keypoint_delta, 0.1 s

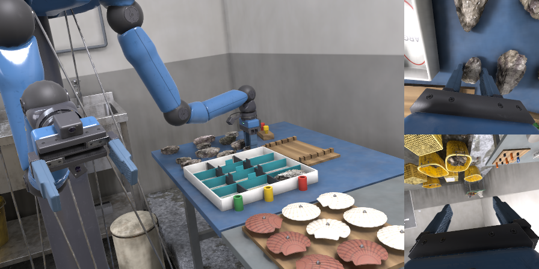R -167 175 456, 50 43 -75, 83 0 56, 94. L 144 481 1466, 0 100 0, -30 0 95, 40. Base. Camera 501, -3 26 96, 99 13 0

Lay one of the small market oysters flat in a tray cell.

R500500500 L498472491501500495499500504 B500500500
